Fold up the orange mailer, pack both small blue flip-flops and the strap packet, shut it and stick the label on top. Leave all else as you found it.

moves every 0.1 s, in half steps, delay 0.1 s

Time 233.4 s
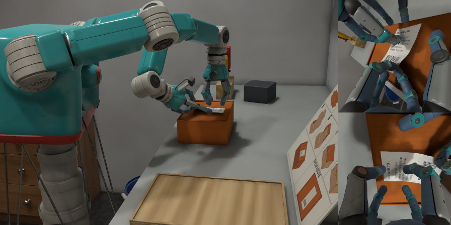C516 R535576547501600505447496585045t500471623i529500623m500530623r470500623e491511487 L516578542565548559565506424090t500580620i504500621m500476623r496500621e488508567

R493528499492496501500e498528514
R496532499493498502500e497532516
R497526500496500502500e496528507
R497512500
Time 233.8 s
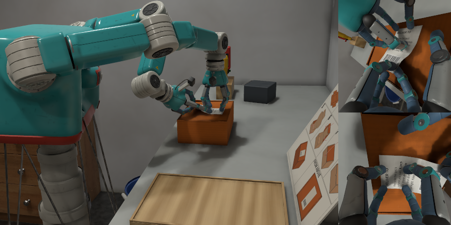C516 R535582547500600501446499584045t500471623i529500623m500529623r470500623e491516489 L516578542565548559565506424090t500580620i504500621m500476623r496500621e488508567

Li494500496r507500496
Li490500494r510500494
Li487500491r513500491
Rm500502501 L497496500i507500500r502500497
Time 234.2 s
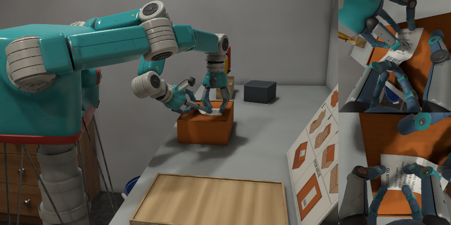C516 R535583547500600500446499584044t500471623i529500623m500529622r470500623e491518490 L516578542565548559565506424090t500580620i505500621m500476623r495500621e488508567

Ri501500500 Lr496500499
Ri501500501 Lr493500500
Rm500503502r500500501 Li507500500r493500501
Ri501500501 Li507500500r493500502
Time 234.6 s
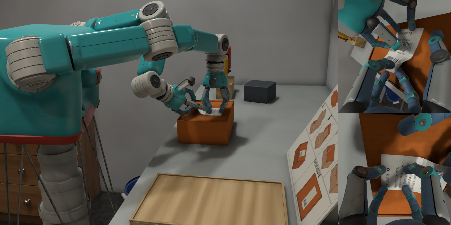C516 R535583547500600500446500584044t500471623i529500623m500529622r470500623e491518490 L516578542565548559565505424090t500580620i510500621m500476623r491500621e488508567

Li507500500r496500502
Li508500501r500500502
Li509500501r506500500
Ri501500500m500503501r499500501 Li510500501r507500500
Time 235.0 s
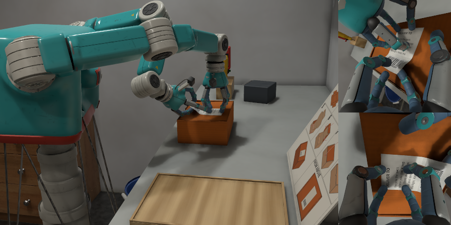C516 R535583547500600501446500584045t500470623i530500623m500529623r471500623e491518490 L516578542565548559565505424090t500580620i518500621m500476623r485500623e488508567

Lr508500499
Rm500504501 Lr509500497
Lr508500495
Ri499500500 Lr503500497
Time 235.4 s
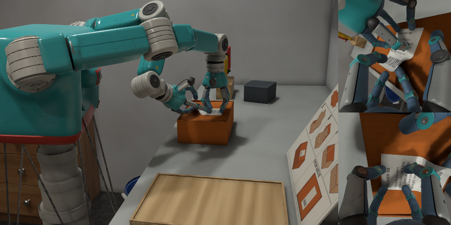C516 R535583547500600501446500584045t500470623i530500623m500529623r471500623e491518489 L516578542565548559565506424090t500580620i527500622m500476623r492500624e488508567

Rr498500502 L494496498r498500499
L482494490r494500500e503514500
L472492484r493500500e504524498
Rm500503500r496500501 L462490483r497500499e501518493
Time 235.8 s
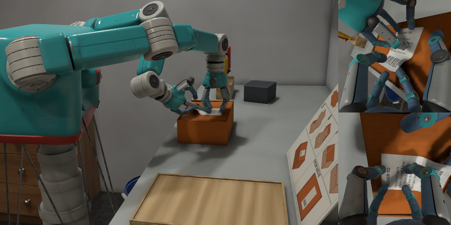C516 R535583547500600501446500584045t500470623i530500623m500530623r471500623e491518489 L516578542565548559565505424090t500580620i527500622m500476623r489500624e488509567

L452484488499504502500r504500497e500504494
Rr491500502 L448472505493510505500r509500496e495464506
Rm500501500 L449462528489514506500r508500496e490426521
Ri501500500m500499500r492500502 L459458550486516507500e486406541
